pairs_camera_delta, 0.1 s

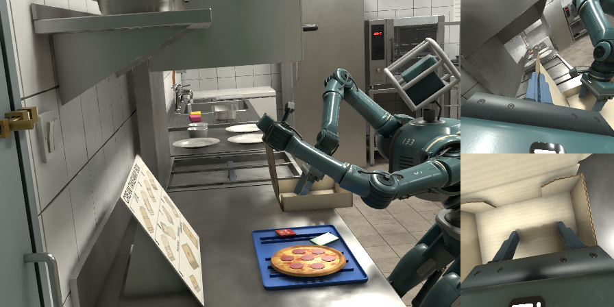R 236 138 1910, -45 88 15, -6 -20 98, 78. L 130 -86 1749, -4 -20 98, 77 62 16, 2. Base. Camera 575, -7 -97 -21

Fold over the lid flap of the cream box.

R: position x=+1 y=+6 z=+2 rotation rx=+0.5 ry=+0.2 rz=-0.7 grip=+1 | L: position x=-5 y=+8 z=+2 rotation rx=-0.6 ry=-4.5 rz=+20.8 grip=-2 | base forward=+0 left=+0 turn_left=+0.0
